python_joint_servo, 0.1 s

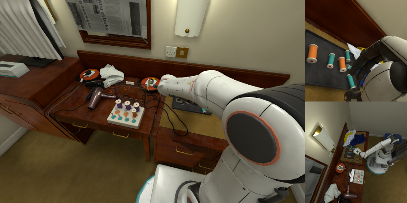R joints -27 5 122 130 -60 -71, 583 78 177, 8 -30 -95, 88 -43 21, 36, tips 21 38 177, 34 95 178, 9 95 178, -14 57 94, -30 55 85. Torso joints 434. Base. Head 13 48. Camera 18 174 747, 65 15 -74, 22 -98 0
arm.servo_j([-0.476, 0.094, 2.130, 2.275, -1.050, -1.231])
arm.gripper.move(0.036)
arm.move_thumb(0.021, 0.038, 0.177)
arm.move_index(0.034, 0.095, 0.178)
arm.move_middle(0.009, 0.095, 0.178)
arm.move_ring(-0.014, 0.057, 0.094)
arm.move_little(-0.030, 0.055, 0.085)
torso.move(0.434)
base.move(0.000, 0.000, 0.000)
head.move(0.221, 0.836)

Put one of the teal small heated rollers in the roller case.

arm.servo_j([-0.336, 0.211, 2.022, 2.381, -1.089, -1.129])
arm.gripper.move(0.035)
arm.move_ring(-0.014, 0.057, 0.093)
arm.move_little(-0.030, 0.055, 0.084)
